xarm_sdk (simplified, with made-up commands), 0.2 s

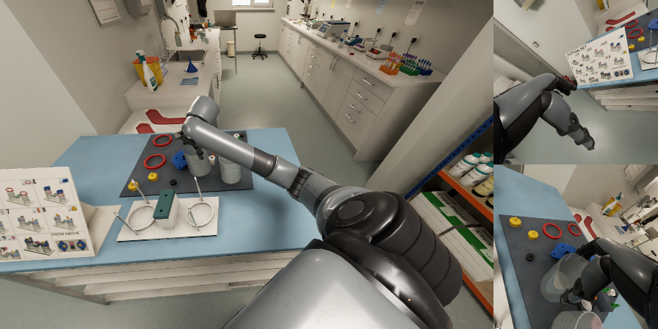R 647 -215 182, 1 0 -100, 100 3 1, 84, tips 17 0 124, 28 101 125, 6 99 125, -13 40 60. L 370 481 398, 0 0 -100, -100 0 0, 96, tips 17 13 122, 29 -106 123, 6 -107 125, -18 -107 121. Base. Head -38 45. Camera 114 -50 620, 56 -44 -71, -62 -79 0
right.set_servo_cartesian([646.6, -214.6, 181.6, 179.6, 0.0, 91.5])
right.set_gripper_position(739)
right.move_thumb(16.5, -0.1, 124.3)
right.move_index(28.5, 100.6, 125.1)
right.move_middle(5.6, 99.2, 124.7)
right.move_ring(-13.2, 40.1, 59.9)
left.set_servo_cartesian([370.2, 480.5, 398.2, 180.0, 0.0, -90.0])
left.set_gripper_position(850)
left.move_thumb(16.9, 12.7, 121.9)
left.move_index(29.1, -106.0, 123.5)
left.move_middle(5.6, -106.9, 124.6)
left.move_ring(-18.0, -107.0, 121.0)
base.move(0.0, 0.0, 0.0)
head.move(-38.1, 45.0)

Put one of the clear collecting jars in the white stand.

right.set_servo_cartesian([646.0, -209.6, 235.8, 179.7, 0.0, 91.6])
right.set_gripper_position(608)
right.move_thumb(17.8, 19.6, 125.2)
right.move_index(27.8, 91.1, 127.3)
right.move_middle(5.6, 90.1, 124.5)
right.move_ring(-13.2, 40.6, 58.2)
left.set_servo_cartesian([370.0, 480.8, 398.1, 180.0, 0.0, -90.0])
head.move(-38.0, 45.0)
